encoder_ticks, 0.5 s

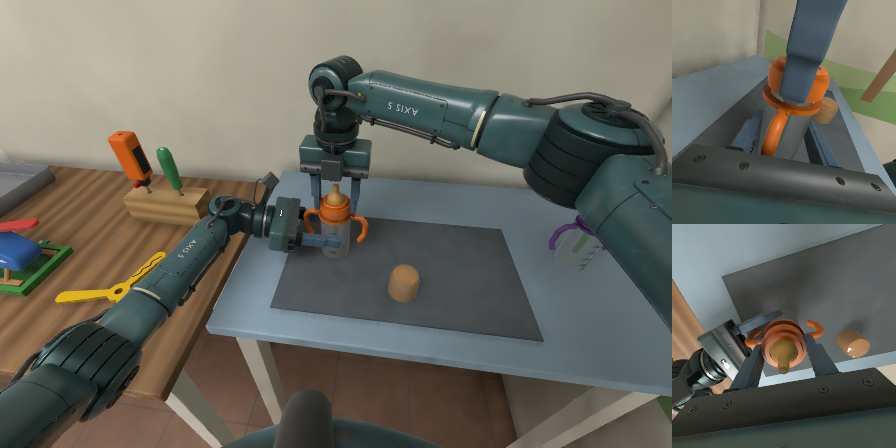R joints 92 11 -89 63 -89 92 67, 555 -40 126, 0 1 -100, -25 -97 -1, 55. L joints 47 9 -35 53 -72 73 -85, 556 -37 58, -6 -98 -20, -100 6 1, 55. Torso joints 391. Base. Camera 112 -6 472, 74 -6 -67, -8 -100 0
3093,2172,1036,2770,1040,3092,2809,55,2578,2147,1648,2647,1230,2879,1076,55,391,0,0,2048

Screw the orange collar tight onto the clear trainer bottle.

3091,2173,1033,2768,1041,3088,3508,49,2578,2148,1647,2649,1229,2878,1076,50,391,0,0,2048
